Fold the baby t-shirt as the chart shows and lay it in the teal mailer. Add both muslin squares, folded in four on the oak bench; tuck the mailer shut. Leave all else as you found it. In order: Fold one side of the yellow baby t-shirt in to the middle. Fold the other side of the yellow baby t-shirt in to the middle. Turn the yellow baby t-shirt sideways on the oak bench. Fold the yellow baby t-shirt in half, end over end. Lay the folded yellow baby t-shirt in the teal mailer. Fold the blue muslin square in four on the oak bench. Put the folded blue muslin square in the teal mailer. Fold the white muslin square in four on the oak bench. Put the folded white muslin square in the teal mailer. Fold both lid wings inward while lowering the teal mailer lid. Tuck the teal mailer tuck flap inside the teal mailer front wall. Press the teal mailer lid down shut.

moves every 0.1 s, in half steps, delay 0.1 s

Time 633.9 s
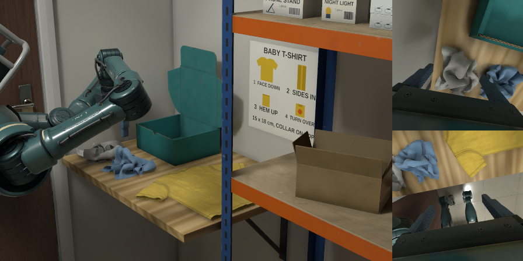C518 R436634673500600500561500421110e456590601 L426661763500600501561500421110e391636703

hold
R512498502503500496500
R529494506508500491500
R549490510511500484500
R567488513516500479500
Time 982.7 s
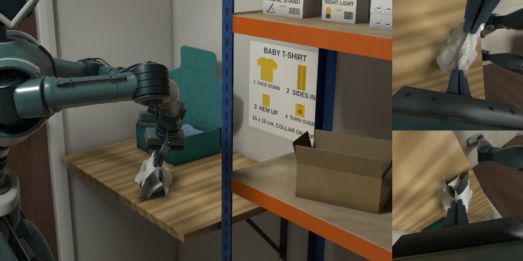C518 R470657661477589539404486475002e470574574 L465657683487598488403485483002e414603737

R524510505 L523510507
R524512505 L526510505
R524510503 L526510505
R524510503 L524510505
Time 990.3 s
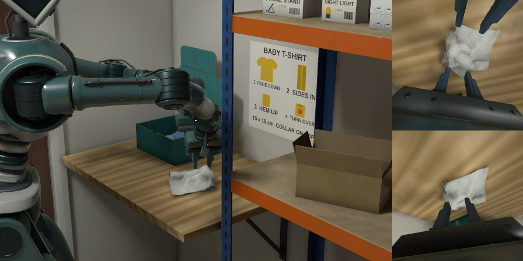C518 R500662672495591542401502483034e482576585 L496662696504600492402502482034e429605741

R471498490501504496500 L473498495
R471500490501504496500 L473500493501502496500
R471500492501504496500 L473500493501502496500
R471500492500504498500 L473500495501502496500
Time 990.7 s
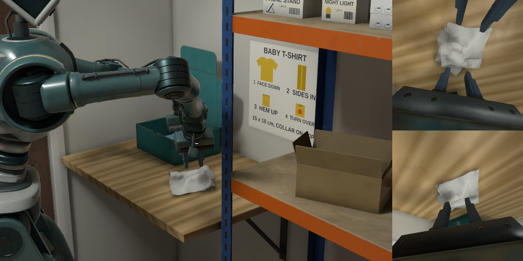C518 R493662670499590543401506486034e482570584 L489661694507599493402506484034e425606745

R469500490500504498500e499488496 L473500493
R471500490500504498500e500496490 L473502493500502498500
R477500493500504498500e500498492 L479502492e490494510
R485500495e500500498 L485500495
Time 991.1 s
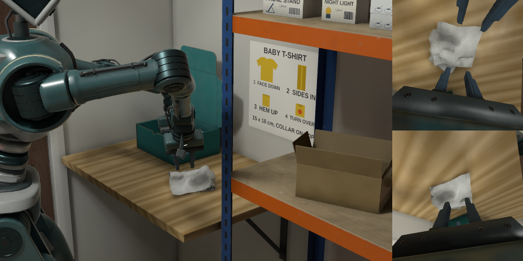C518 R487662668502590543401507489034e481568583 L483662693509599493401508485034e422606747

Re500500498
L498500500500502500500
hold
hold
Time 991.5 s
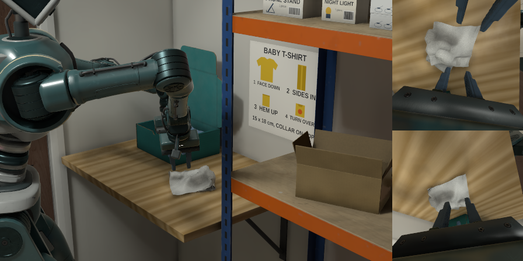C518 R486662668503590543401508490034e481568583 L482661693510599493401509486034e422605748

R498508500 L500508498
R494524497 L497526495
R493540495498500502500 L493542493500500502500
R493544495 L494546491
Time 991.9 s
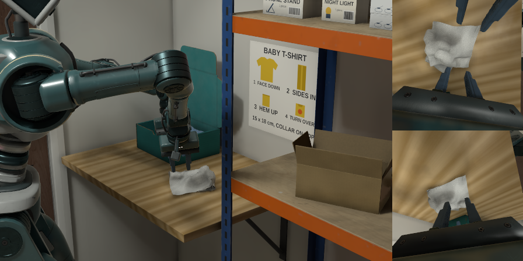C518 R485665667502590543401508490034e482570584 L482665692509599493401508486034e422607747

R493544493498498502500 L494546491500500502500
R491544492 L493546493
R493544495 L493546493500500502500
R493544495498500502500 L494542491498500502500
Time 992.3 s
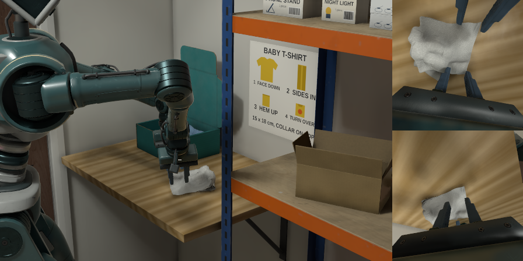C518 R483675666501591542401506489034e482576586 L480675690508599493401507486034e421612745

R493540495 L493536493498500502500
R496522499 L496520497
R500508502 L498508500
R500504502 L500504498
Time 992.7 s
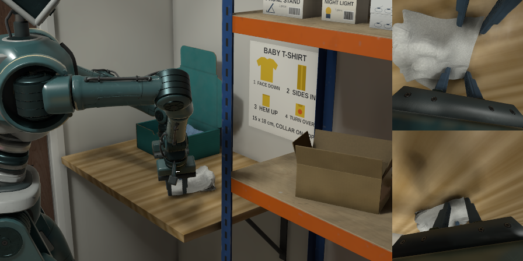C518 R482681665500591541401506489034e482580587 L479681689507599492401506486034e421614744

R500504502 L500506498
R500506500 L500506500
R500506500 L500506500
hold
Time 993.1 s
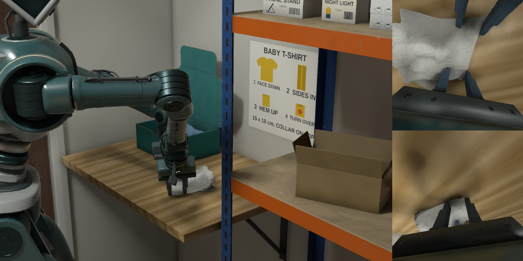C518 R482682666500591541401506489034e482581587 L479682689507599491401506486034e421614744

hold
hold
R500504500500500502493 L500504500500500500493
hold
R502506500500500500493 L500506500500500500493
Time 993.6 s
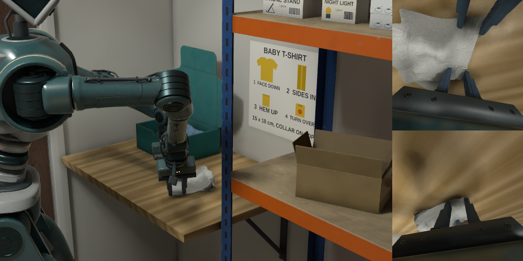C518 R482682666499591541401504489027e482581587 L479682688507599491401506486027e421615744

R502506500500500498493
R502504498500500500493 L502504500500500500493
R502504498498500500493
R502506500498500500493 L500506500500500502494
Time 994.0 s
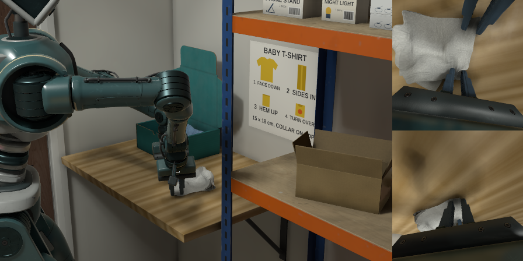C518 R482682666500591541401505488014e482581587 L479682688507599491401506486016e421615743

R500506500500500500495
R502504498500500500496 L498504502502500500497
R502504498
R502506500500500500497 L498506500500500502497
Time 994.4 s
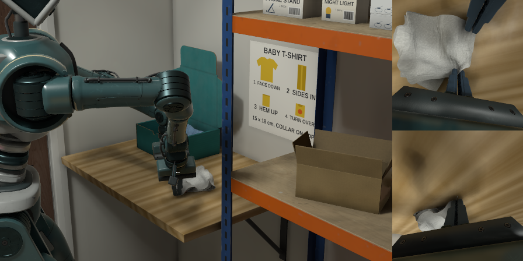C518 R482682666500591541401505488003e482581587 L479682689507599492401506486005e421614743

hold
R500504498
hold
R500506500
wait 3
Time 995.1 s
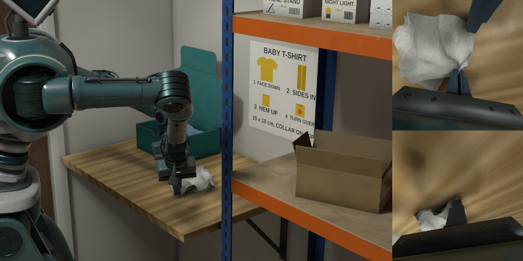C518 R482682666500591541401505488000e482581587 L479682689507599492401506486003e421614743

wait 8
R500498500498498502500 L498504500494500499500
R502488502496494501500e501502494 L500502502488500500500
R503480505496494499500e500502488 L500500502486500499500
R500480502498494500500e501500484 L500500502488500500500
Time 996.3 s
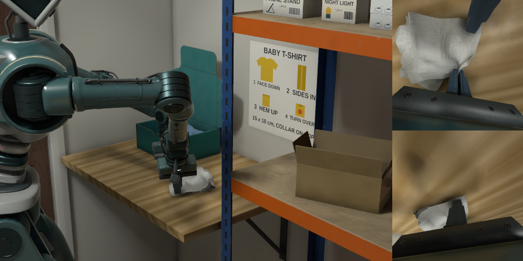C518 R482679666498592539401505485000e482581586 L479682689507599485401505485003e419615745

R500488500 L500500500492500498500
hold
hold
hold
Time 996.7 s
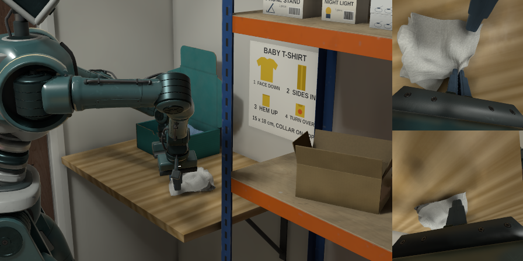C518 R482678666498592539401505483000e482581585 L479682689508598482401505485003e418615746

hold
R500500500500500500536
R504502503
R505506505
R505508505
R507506505
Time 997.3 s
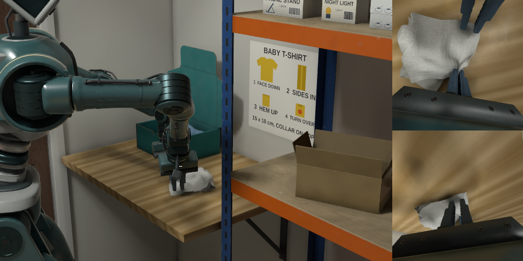C518 R483679667498592539401505483022e482582585 L479682689508598482401505485003e418615746

R507506505
R507506505
R505506505
R505506505500498500500
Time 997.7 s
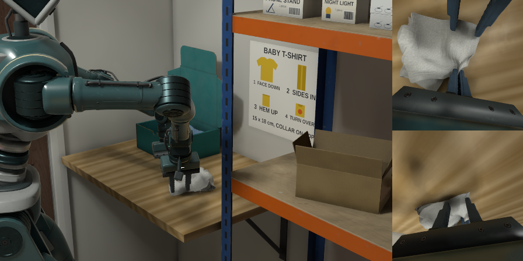C518 R485680668498592539401505484036e482584586 L479682689508598482401505485003e418615746

R503506505
R501506504
R500506502
R500506502
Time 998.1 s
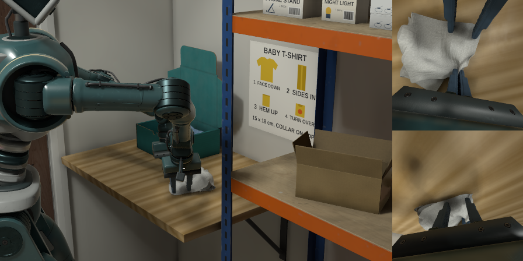C518 R485681669497592539402504483036e482586587 L479682689508598482401505485003e418615746

R502506502
hold
R500506500
hold
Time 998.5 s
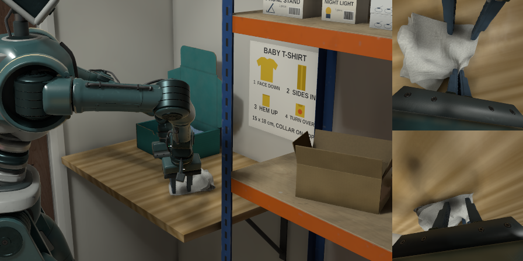C518 R485682669497592539402504483036e482586587 L479682689508598482401505485003e418615746

hold
R500506500500500500493
hold
R500506500498500498493
R502506498498500498493
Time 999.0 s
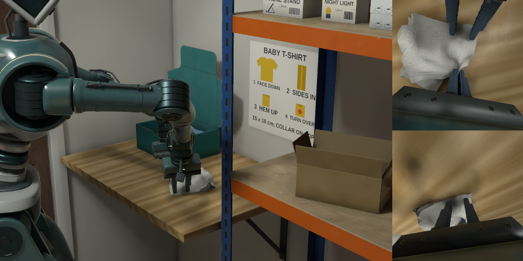C518 R485682670497592539402504482026e482586588 L479682689508598482401505485003e418615746

R502506498500500500493
R502506498500502500493
R500506498500502500493
R500508500500500500494
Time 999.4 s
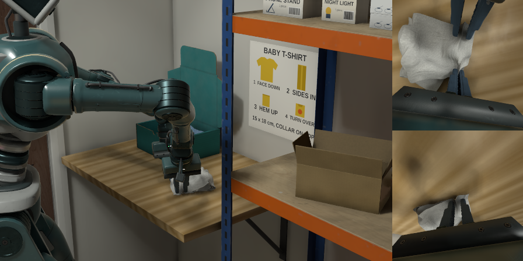C518 R485682670497592539402504483012e482586588 L479682689508598482401505485003e418615746

R502506498500500500495
R502506498
R500506498498500500497
R500508498
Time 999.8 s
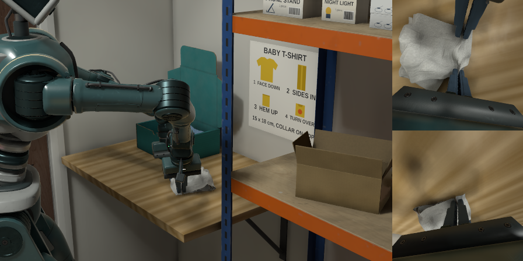C518 R485682670497592539402504483002e482586588 L479682689508598482401505485003e418615746

hold
hold
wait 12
R500498498500500498500 L500492500
R500490498501500496500 L502484500500500498500
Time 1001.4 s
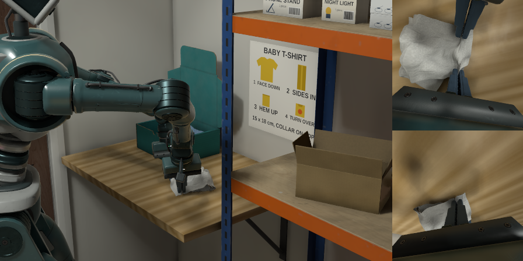C518 R485681669498592539402505483002e482586588 L479681689508598482401505485002e418614746

R504478501501500494500 L504474501501500494500
R506468503501500494500 L506470503501500494500
R507466503501500494500 L508468502501500494500
R510466502501500494500 L510468502502500492500
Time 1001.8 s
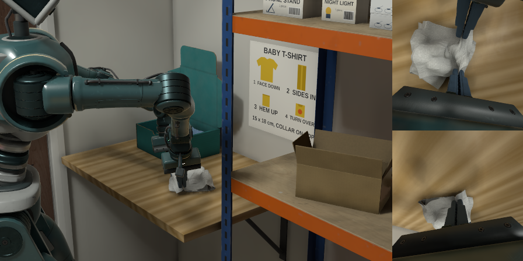C518 R486676670502592540402509483002e482581587 L481675689512598483402509485002e417612747

R510468502502500492500 L509470504502500492500
R509470504502500492500 L509472504502500492500
R511472504500500492500 L512472502502500492500
R513472505500500492500 L516472503502498492500
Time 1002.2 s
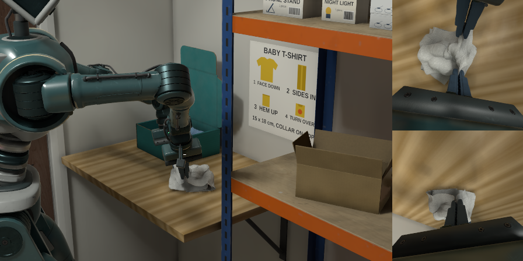C518 R489669670507591540403515483002e482575586 L483669690518597484402516485002e417610749

R515474505502498492500 L515474505502498492500
R517474505502498492500 L515476505502500492500
R517474505502498490500 L517476505502500492500
R517474505502498490500 L517474505502498492500
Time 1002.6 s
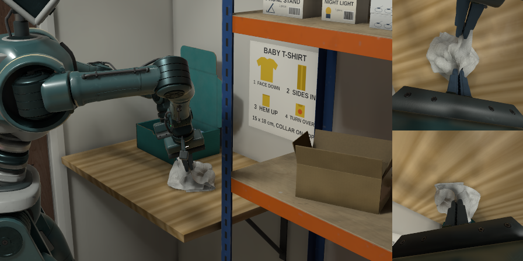C518 R492663672512590542404522482002e482571586 L486663691524596485404521485002e417608750

R517474505502498492500 L517474505502498490500
R517474505502500492500 L517474505502498490500
R517474507502500492500 L515474505502498492500
R515472507502498492500e495478503 L515474507502498492500
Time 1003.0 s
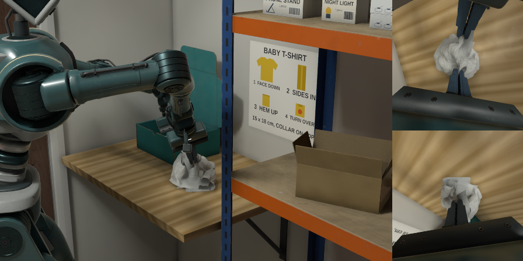C518 R496657673518589543406528482002e481568586 L490657692530594486405528484002e418606750

R515472507502498492500 L515474507502498492500
R513474507502498492500 L513474507502498492500
R511478506501498494500 L511478504501500494500
R509484504 L507484503501500496500
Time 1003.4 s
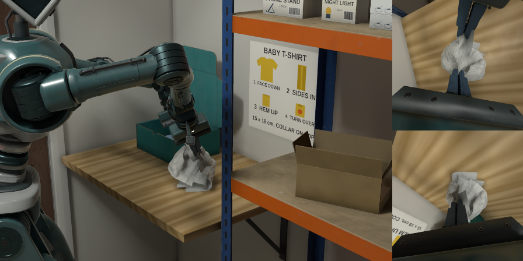C518 R499652674522587544408533480002e480564586 L493652693535593488407533483002e418605751

R506492501500500498500
R502498500 L502498500
hold
hold
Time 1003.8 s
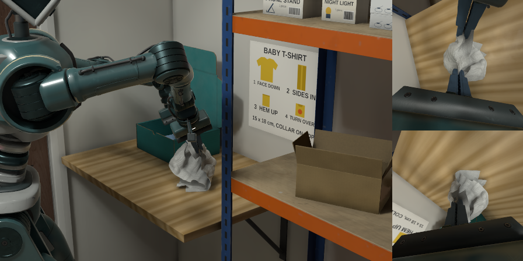C518 R500651674522587544408533481002e480564586 L493651693536592488407534483002e418604751

hold
hold
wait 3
L500500500500500500528
hold
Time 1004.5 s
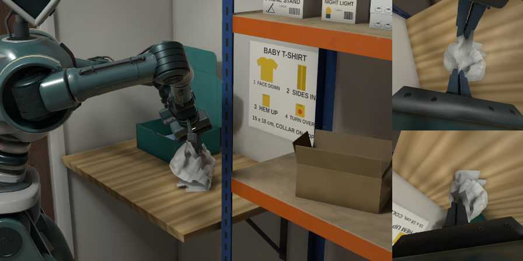C518 R500651674522587544408533481002e480564586 L493651693536593488407534483002e418604751

hold
hold
hold
hold
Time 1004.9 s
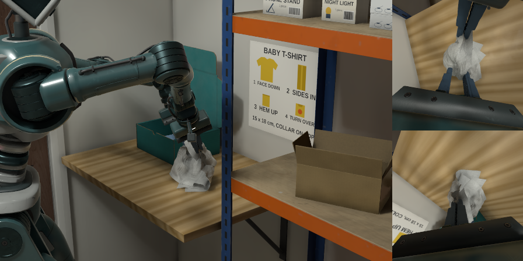C518 R500651674522587544408533481002e480564586 L493651693536593488407534483030e418604751

hold
hold
hold
R502492500 L498496502500498498500
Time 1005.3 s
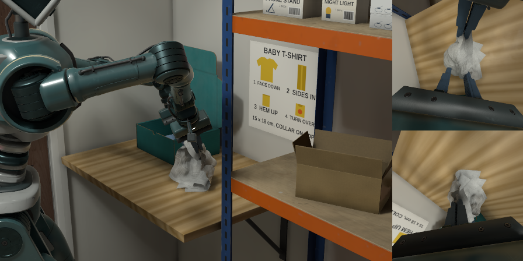C518 R500651674522587544408533481002e480564586 L493651693536593488407534483030e418604751

R504484499 L495490505500496498500
R507474497502500498500 L490484508502494498500
R509466496503502496500 L490478510503492496500
R513460496503506494500 L490478510501492494500
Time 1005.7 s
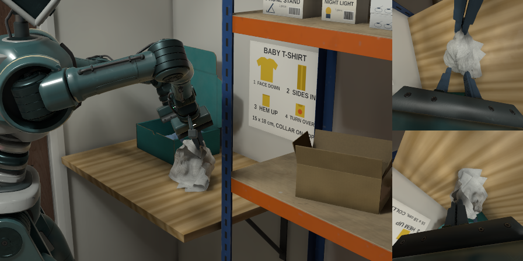C518 R501645674524586545408535481002e480561584 L492648695538592491409536479030e417603752

R515458499503508493500 L490480510501492494500
R515458499504508491500e490466498 L492484509503492496500
R513458498504510491500e490468498 L495486507503492496500
R513458498504510491500e491472494 L499490504503494494500
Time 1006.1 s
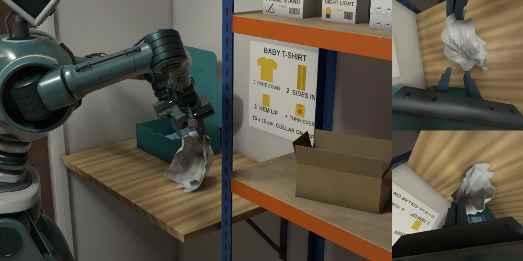C518 R504636674532583545410541488002e478555583 L490644697542590495412540474030e415602754

R515460499504510491500 L502494502503494494500
R515460499504508491500 L504498503505494495500
R515458499504508489500 L504498503505496493500
R515458499502508488500 L504498503505496493500
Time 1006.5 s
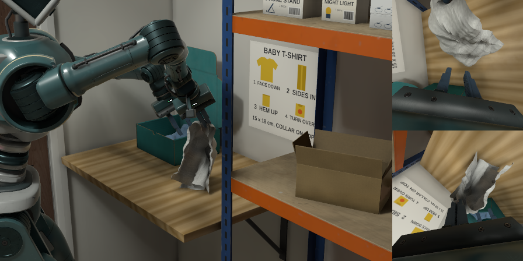C518 R508626673542579545413549496002e476550581 L491643698547588500415546472030e415602754

R515460497500504490500 L506498503505496493500
R515462497500502490500 L507498503503496493500
R517460495500502490500 L507500503503494493500
R515460495500500490500 L505500505505494493500
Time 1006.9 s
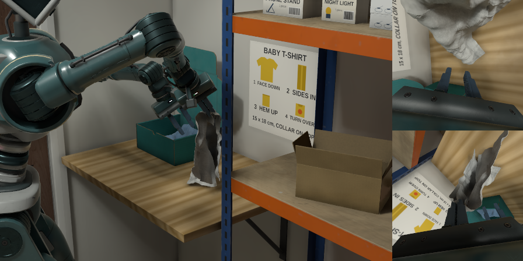C518 R510619672548576544416555498002e475546580 L492643698552586504419550471030e415603753

R515460495500500490500e489478496 L505498505505496495500
R515462495500500490500e488478498 L507498503505496495500
R517460495500500490500e489480494 L509496504505496493500
R518460493500500490500 L507498503505496493500
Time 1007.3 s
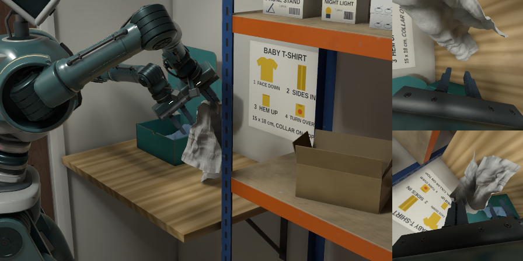C518 R514610671554572544421561498002e472541578 L494642699555583509422555470030e416603753

R518460493500502490500 L506498503505494493500
R518460493500502490500 L507498503505494493500e509496496
R517460495500500490500 L508498502507496495500
R517462495500500490500 L508496500507496495500
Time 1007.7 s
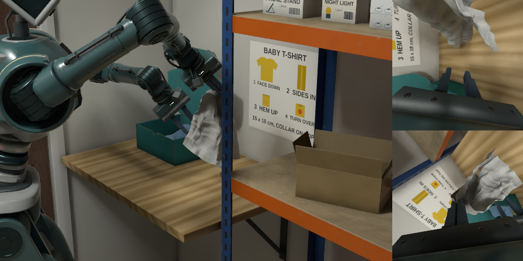C518 R518601670559568544425567498002e470538576 L495642700559580515426560470030e418603752

R518460493500500490500 L508498500505496495500
R516460493502500490500 L510498500505494493500
R518462493502502490500 L511498498507494493500
R518462493500502490500e488482498 L513498496507496495500
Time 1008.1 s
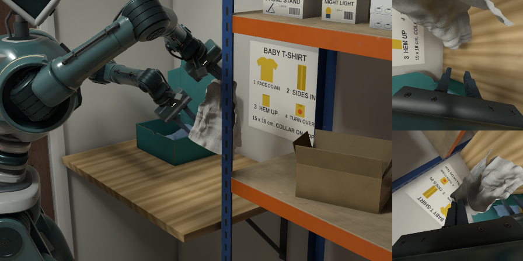C518 R522593669564563544431572499002e469536574 L497641700562576521430565470030e420604750

R518462493500502490500 L513496496505496495500
R518460493500500490500 L511496496505494495500
R518462493500500490500 L511498496507494495500
R515466495502500490500 L511498494507496495500
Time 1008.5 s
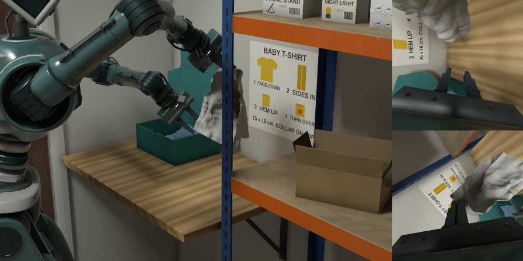C518 R525584667569558544436577499002e466533573 L500641699564572526434569471030e423604747

R513474496502502492500 L509498498505498495500
R509484498 L506500499
hold
hold
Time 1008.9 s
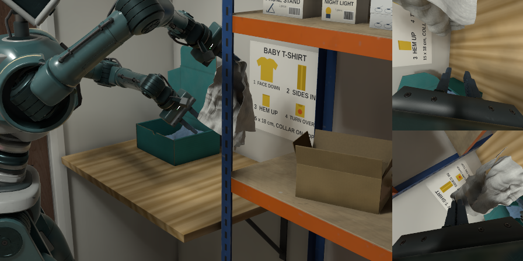C518 R527580666571555543439579500002e466532573 L501640698565570529436571472030e425605746

hold
hold
hold
hold
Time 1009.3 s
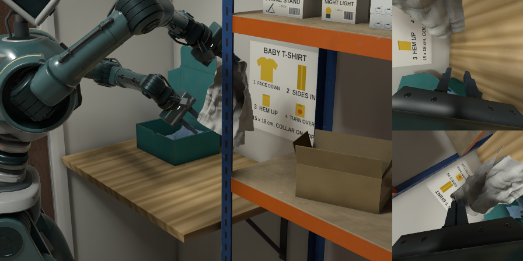C518 R527580666571555543439579500002e466532573 L501640698565570529435571472030e425605746

hold
hold
hold
hold
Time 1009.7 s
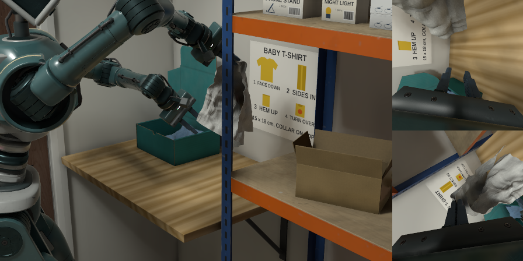C518 R527581666571555543439579500002e466532573 L501640698565570529435571472030e425605746

hold
hold
hold
hold
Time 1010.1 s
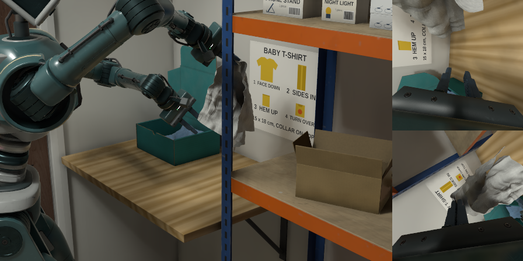C518 R527581666571555543439579500002e466532573 L501640698565570529435571472030e425605746

B496497504
B488491512
B479484521
B470478529
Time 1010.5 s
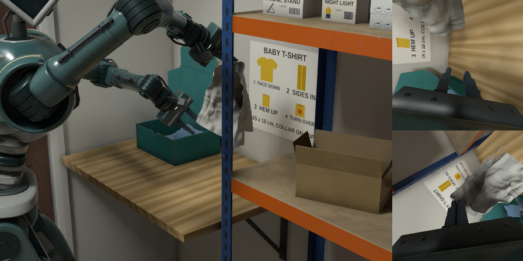C518 R523581667570555546439579498002e464532571 L496641698564571531436571469030e417605743

B464473536
L498498498 B459469541
B455466545
B453464547
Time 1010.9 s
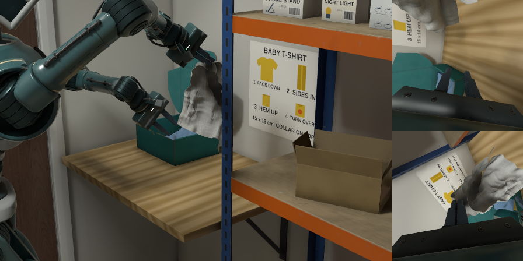C518 R504581667564555554439579490002e457532565 L473641694560571538441571462030e390605729

R498498498 B453463547
B455465546
B459468543
B464472537
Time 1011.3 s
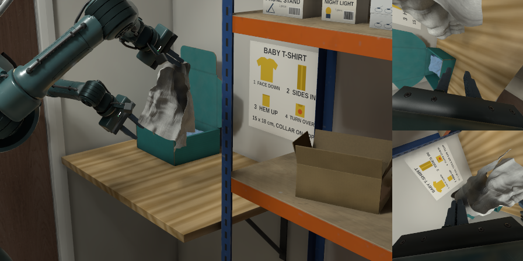C518 R482580663556555562442579482002e451532556 L448640686554570546447571454030e361605710

B469477531
B477483523
B486489514
B494495506
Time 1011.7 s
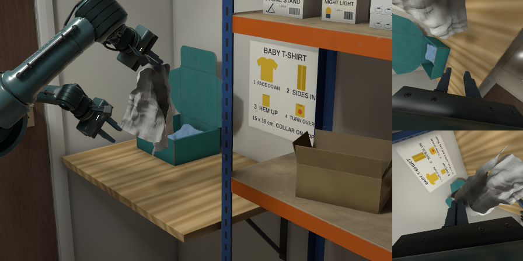C518 R471580660551555566443579478002e448532551 L435640680550570550450571451030e347605697

hold
hold
hold
hold
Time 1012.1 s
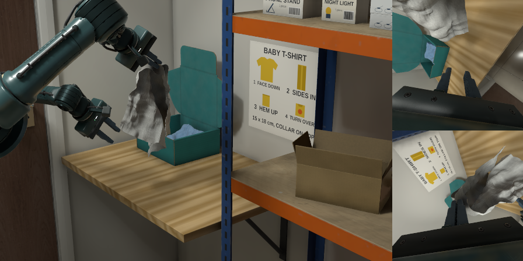C518 R471580661551555566443579478002e448532551 L435640681550570550450571450030e347605697

hold
hold
hold
hold
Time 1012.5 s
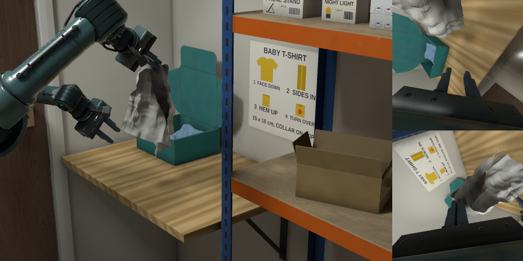C518 R471580660551555566443579478002e448532551 L435640681550570550450571450030e347605697

hold
hold
hold
hold
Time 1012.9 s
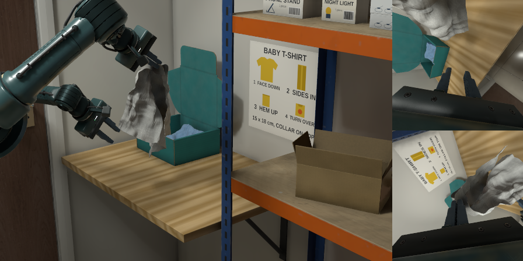C518 R471580660551555566443579478002e448532551 L435640681550570550450571450030e347605697

hold
hold
hold
hold
